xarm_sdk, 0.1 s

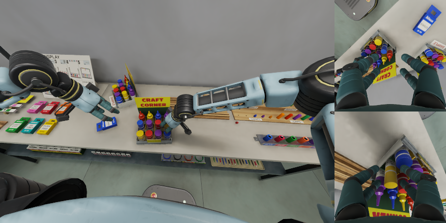R 436 47 98, 22 27 -94, -78 63 0, 43, tips 18 -30 131, 19 29 131, -19 29 131, -19 -29 131. L 364 281 256, 29 -21 -93, 53 84 -2, 45, tips 18 31 131, 19 -31 131, -19 -31 131, -19 31 131. Base. Camera 128 13 597, 62 9 -78, 15 -99 0
right.set_servo_cartesian([435.7, 46.6, 97.7, -179.9, 20.2, -128.9])
right.set_gripper_position(327)
right.move_thumb(18.4, -30.4, 131.1)
right.move_index(18.6, 28.7, 131.3)
right.move_middle(-18.6, 29.2, 130.7)
right.move_ring(-18.6, -29.0, 131.0)
left.set_servo_cartesian([363.9, 280.6, 255.9, -178.7, 21.0, 148.1])
left.set_gripper_position(346)
left.move_thumb(18.3, 30.7, 130.8)
left.move_index(18.6, -30.9, 130.8)
left.move_middle(-18.6, -30.6, 131.0)
left.move_ring(-18.6, 30.5, 130.7)
base.move(0.0, 0.0, 0.0)

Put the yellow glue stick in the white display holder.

right.set_servo_cartesian([435.6, 47.0, 98.7, -179.9, 20.2, -128.9])
right.set_gripper_position(357)
right.move_thumb(18.4, -31.6, 131.5)
right.move_index(18.6, 32.2, 131.1)
right.move_middle(-18.6, 31.0, 130.7)
right.move_ring(-18.6, -30.6, 130.9)
left.set_servo_cartesian([363.8, 280.5, 256.0, -178.7, 21.0, 148.1])
left.set_gripper_position(343)
left.move_thumb(18.3, 31.3, 130.8)
left.move_index(18.6, -31.2, 130.9)
left.move_ring(-18.6, 30.1, 130.7)
